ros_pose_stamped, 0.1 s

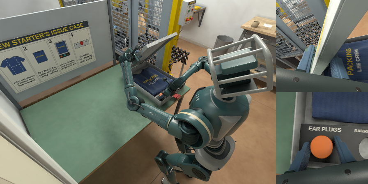R 422 -79 57, 46 12 -88, 26 -97 1, 48. L 661 -33 348, 31 -89 -33, -78 -5 -62, 33. Base. Camera -33 642 907, 51 -50 -70, -68 -73 2
right_pose: {position: {x: 0.4215, y: -0.0789, z: 0.0565}, orientation: {x: -0.962, y: -0.128, z: -0.241, w: 0.028}}
right_gripper: {position: 0.0484}
left_pose: {position: {x: 0.6613, y: -0.0325, z: 0.3483}, orientation: {x: 0.459, y: -0.674, z: 0.559, w: 0.149}}
left_gripper: {position: 0.0329}
base: {forward: 0.0000, left: 0.0000, turn_left: 0.000}

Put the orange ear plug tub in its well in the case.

right_pose: {position: {x: 0.4217, y: -0.0790, z: 0.0566}, orientation: {x: -0.962, y: -0.127, z: -0.242, w: 0.028}}
right_gripper: {position: 0.0554}
left_pose: {position: {x: 0.6620, y: -0.0323, z: 0.3485}, orientation: {x: 0.459, y: -0.674, z: 0.559, w: 0.149}}
left_gripper: {position: 0.0327}
base: {forward: -0.0001, left: 0.0000, turn_left: 0.000}
